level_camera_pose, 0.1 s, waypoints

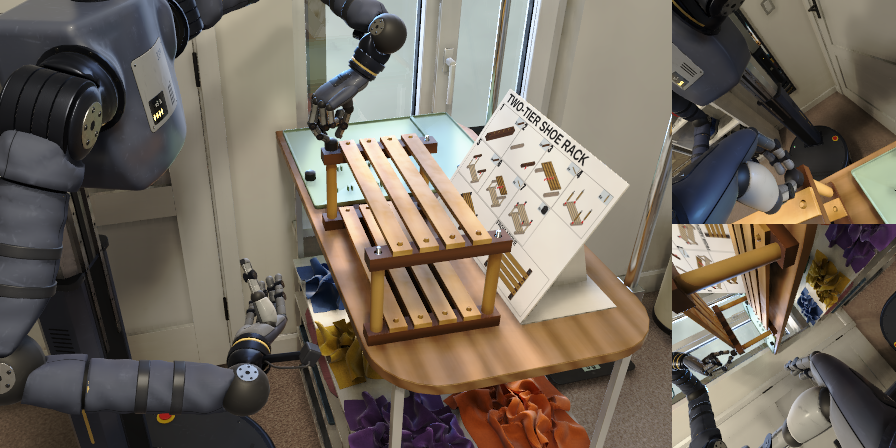R -128 677 890, -20 -56 80, 32 74 60, 96, tips 15 -12 123, 21 106 124, 4 106 125, -13 107 122, -28 104 102. L -12 584 1230, 0 100 1, 95 0 30, 13, tips 15 -33 123, 24 -60 125, 6 -62 125, -10 -40 65, -21 -39 59. Base. Camera 806, 0 55 84, 100 1 0
R468669473480444580532574560096t500500500i500500500m500500500r500500500l500500500 L497646557500600501595500530013t500500500i500500500m500500500r500500500l500500500 B500500500

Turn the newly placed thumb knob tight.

L497647557500600500570500572017t500502500i500498501m500498500r500500501l500500501 B501500500
